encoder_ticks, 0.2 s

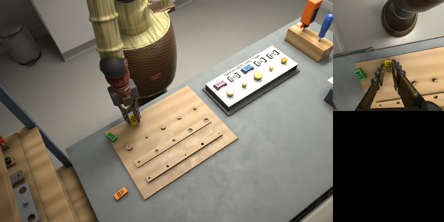R joints 27 11 33 115 1 19 -25, 409 -188 41, 3 -1 -100, 4 100 -1, 21. Torso joints 261. Base. Camera 1026 -256 891, -55 19 -81, 45 89 -9
2352,2172,2427,3359,2062,2262,1759,21,261,0,0,2048

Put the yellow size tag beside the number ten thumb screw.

2346,2154,2422,3370,2057,2270,1775,0,261,0,0,2048
